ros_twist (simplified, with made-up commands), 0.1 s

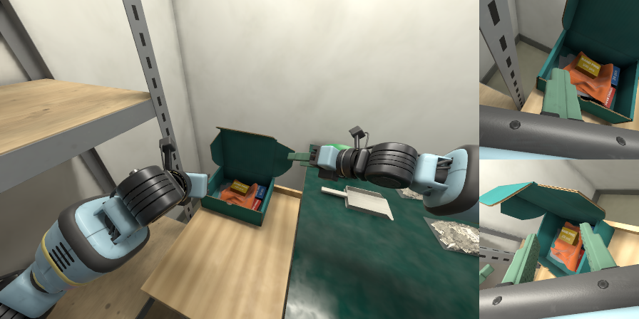R 599 -238 227, 77 47 -44, 17 -81 -56, 50. L 586 55 205, 80 -21 -56, -25 -97 0, 0. Base. Head -8 36. Camera 217 -12 526, 80 -11 -59, -14 -99 0

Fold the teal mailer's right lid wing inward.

right_twist: {linear: {x: 0.024, y: -0.026, z: -0.003}, angular: {x: -0.59, y: 0.02, z: 0.31}}
right_gripper: {position: 0.046}
left_twist: {linear: {x: 0.000, y: 0.000, z: 0.000}, angular: {x: 0.00, y: 0.00, z: 0.00}}
left_gripper: {position: 0.000}
cmd_vel: {linear: {x: 0.000, y: 0.000}, angular: {z: 0.00}}
head: {pan: 0.00, tilt: 0.00}
